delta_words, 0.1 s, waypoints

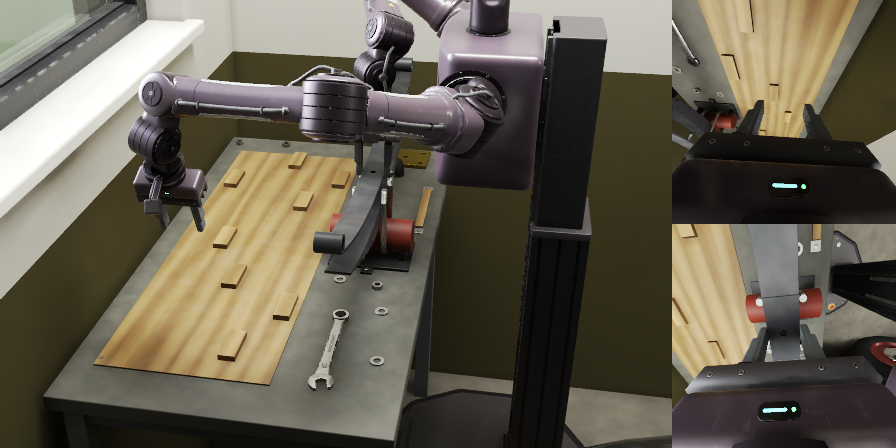R 69 791 1685, 0 100 0, 98 0 -20, 45. L -277 768 1424, 7 92 38, -98 0 19, 56. Base. Camera 988, 0 48 88, 100 1 0

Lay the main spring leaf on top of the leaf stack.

R down 16 near 1 tipaway 0 close 10 L right 0 tipaway 0 B501500500
